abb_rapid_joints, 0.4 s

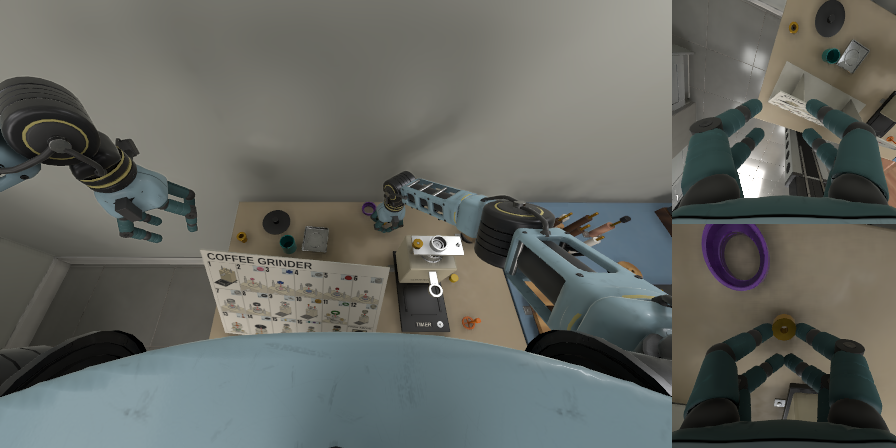R joints 53 15 -92 41 -107 56 -66, 513 -169 769, 0 0 -100, 14 -99 0, 19, tips 19 -17 131, 19 18 131, -19 7 127, -19 -7 127. L joints 98 88 -95 137 -87 92 -21, 332 298 1125, 0 0 -100, 35 -94 0, 44, tips 19 30 131, 19 -30 131, -19 -31 131, -19 30 131. Torso joints 843. Base. Head 0 62. Camera 118 2 1524, 47 0 -88, 0 -100 0
T_ROB_R: MoveAbsJ [53.0,15.0,-92.0,41.3,-107.1,55.8,-65.7], vmax, fine, tool0;
T_ROB_R: g_MoveTo 19.4;
T_ROB_R: Set_thumb [18.7,-17.4,130.5];
T_ROB_R: Set_index [18.6,18.2,130.9];
T_ROB_R: Set_middle [-18.6,6.9,127.1];
T_ROB_R: Set_ring [-18.6,-7.1,127.1];
T_ROB_L: MoveAbsJ [97.9,87.8,-94.6,137.0,-87.4,92.0,-20.5], vmax, fine, tool0;
T_ROB_L: g_MoveTo 44.5;
T_ROB_L: Set_thumb [18.9,30.4,130.8];
T_ROB_L: Set_index [18.6,-30.3,130.9];
T_ROB_L: Set_middle [-18.6,-30.9,131.0];
T_ROB_L: Set_ring [-18.6,30.3,130.9];
Set_torso [843.0];
Set_base [0.0,0.0,0.0];
Set_head [-0.1,61.9];

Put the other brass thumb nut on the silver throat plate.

T_ROB_R: MoveAbsJ [61.7,35.0,-93.4,74.7,-108.4,65.7,-65.5], vmax, fine, tool0;
T_ROB_R: g_MoveTo 4.8;
T_ROB_R: Set_thumb [18.8,-9.0,127.7];
T_ROB_R: Set_index [18.6,5.0,126.6];
T_ROB_R: Set_middle [-18.6,4.8,126.3];
T_ROB_R: Set_ring [-18.6,-5.4,126.5];
T_ROB_L: MoveAbsJ [97.9,87.8,-94.6,137.1,-87.4,92.0,-20.5], vmax, fine, tool0;
T_ROB_L: g_MoveTo 44.9;
T_ROB_L: Set_thumb [18.9,30.6,130.8];
T_ROB_L: Set_index [18.6,-30.5,130.9];
T_ROB_L: Set_middle [-18.6,-31.4,131.2];
T_ROB_L: Set_ring [-18.6,31.2,130.9];
